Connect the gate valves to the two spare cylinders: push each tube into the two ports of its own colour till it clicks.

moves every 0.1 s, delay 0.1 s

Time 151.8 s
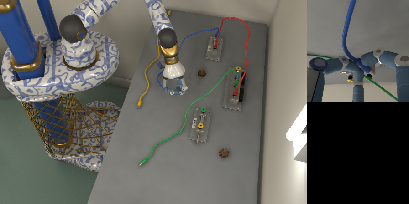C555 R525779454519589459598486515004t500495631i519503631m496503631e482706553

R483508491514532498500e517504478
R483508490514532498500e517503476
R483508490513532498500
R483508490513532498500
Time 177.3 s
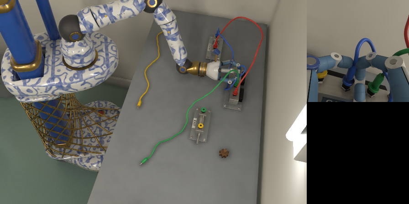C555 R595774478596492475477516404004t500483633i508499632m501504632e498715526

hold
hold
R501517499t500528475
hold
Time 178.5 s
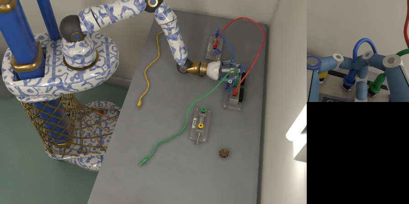C555 R596774478597493475476516404006t500486632i507493628m509503629e498714526

R498498499i466492465
Rm519481464
hold
Rt500526478i466491465m520481465
R499499499t500520484i473494476m513486476
R499500500t500508494i490503493m495496494
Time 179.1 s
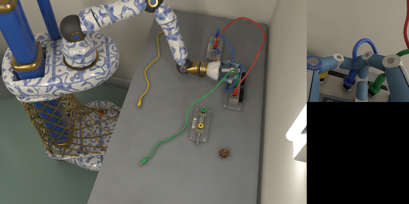C555 R595774478597492475476515404006t500487632i507493629m510503629e498714526

Rt500498500i506512503m479505503
R498500500t500496500i509514504m478506504
R495500500i510513504m478505504
R492500501t500501500i507509503m484501504
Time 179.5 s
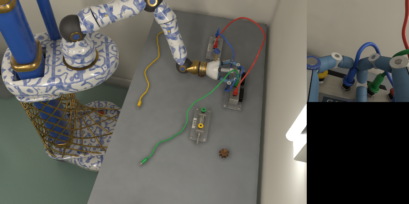C555 R595773478596493475476515404010t500483633i512504631m496508630e498714526

R483498501500499501500t500497500i504505501m482504503
R473495499499498503500t500491499i506504499m479505501
R462490491497496507500t500492499i505502499m489504500e491474505
R454489482496493513500t500496500m499501500e490468498
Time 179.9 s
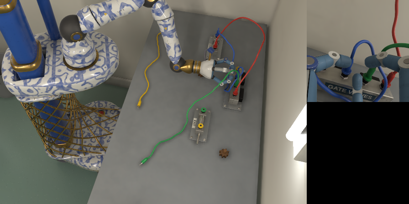C555 R586772478597496477477513403032t500477632i519512632m475512633e496709528

R448488471495490518500m505499500e489461488
R446490462494489522500m505499500e490461478
R447492456493488524500e490463471
R448494453492488526500e490467467
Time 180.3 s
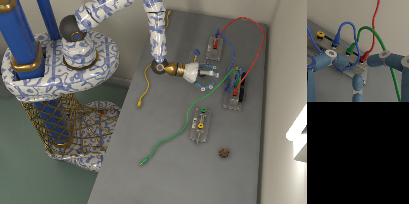C555 R565768467597521489489501401034t500476633i521512632m478512633e492694524

R449495451493488526500e491474466
R451496450493487526500e494481466
R453497448493487526500e497490467
R453498446493488526500e500497468
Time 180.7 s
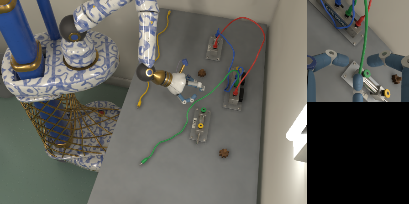C555 R544768447584554502509490401033t500476633i521512632m478512633e488683510

R454500446493488525500e504505467
R455501446492488525500e506511466
R457503445492489525500e507516465
R457504446493489524500e507520464
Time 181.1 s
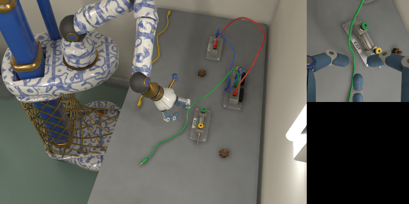C555 R524769425559580507530487406033t500476633i521512632m479512632e489685496

R458505446493489524500e507524463
R459506446493489524500e505527462
R460508448493489523500e502528463
R461511450493490521500e500528464
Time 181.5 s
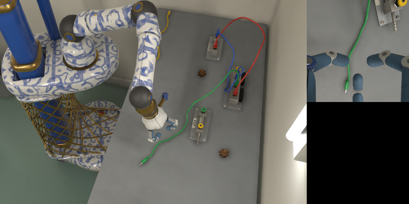C555 R505772403527596506549492413033t500476633i521512632m479512632e491694481

R467516458494492517500e499527470
R474521467495494514500
R483525479496495509500
R491526488498497505500
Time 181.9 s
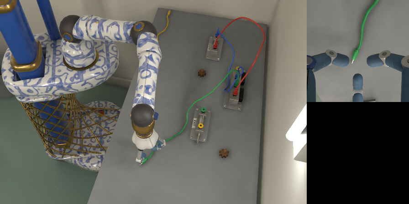C555 R491779387503600502559499419033t500476633i521512632m479512633e490706467

R496521495
R499514498
R500508500499500500500
hold
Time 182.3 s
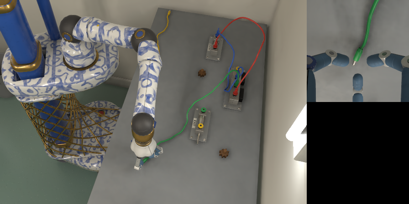C555 R489787385500600501561500421033t500476633i521512632m479512633e490711464

hold
hold
hold
R503505501
R505511502
